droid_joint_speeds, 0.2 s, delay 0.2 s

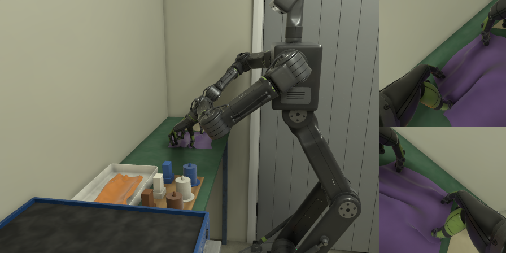R joints 79 58 -112 112 30 -48 83, 470 -236 15, 0 6 -100, 100 3 0, 79, tips 16 2 125, 23 91 126, 6 102 124, -10 41 64, -21 39 59. L joints 53 13 -79 94 21 -78 73, 481 -47 15, -1 -5 -100, -99 11 0, 67, tips 15 -9 125, 23 -85 126, 6 -96 125, -10 -40 63, -21 -39 57. Torso joints 479. Base. Camera 165 1433 532, 18 -94 -28, -98 -18 -2

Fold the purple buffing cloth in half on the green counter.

[-0.01, -0.01, 0.00, 0.00, -0.01, 0.00, 0.01, 0.50, 0.000, -0.011, 0.000, 0.000, -0.009, -0.004, -0.002, -0.012, -0.001, -0.002, 0.000, -0.006, -0.001, -0.001, -0.005, 0.00, 0.00, 0.00, 0.00, 0.00, 0.00, 0.00, 0.53, -0.002, 0.017, -0.002, 0.000, 0.005, -0.005, 0.001, 0.006, -0.001, 0.000, 0.000, -0.007, -0.003, 0.003, -0.006, 0.000, 0.000, 0.000, 0.00]
